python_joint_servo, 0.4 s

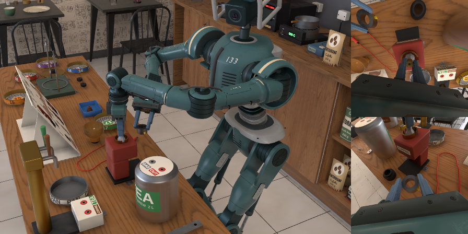R joints 42 61 -63 133 -138 41 27, 418 -100 127, 53 61 -58, 75 -66 -1, 42. L joints 91 5 -85 62 -91 95 -148, 542 -3 189, 0 -1 -100, 42 91 -1, 16. Torso joints 387. Base. Camera 961 1169 934, -42 -77 -49, -88 47 1
right.servo_j([0.740, 1.073, -1.108, 2.319, -2.404, 0.713, 0.474])
right.gripper.move(0.042)
left.servo_j([1.596, 0.088, -1.488, 1.074, -1.585, 1.654, -2.589])
left.gripper.move(0.016)
torso.move(0.387)
base.move(0.000, 0.000, 0.000)

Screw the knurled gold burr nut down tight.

right.gripper.move(0.033)
left.servo_j([1.595, 0.097, -1.486, 1.084, -1.588, 1.647, -2.588])
left.gripper.move(0.030)
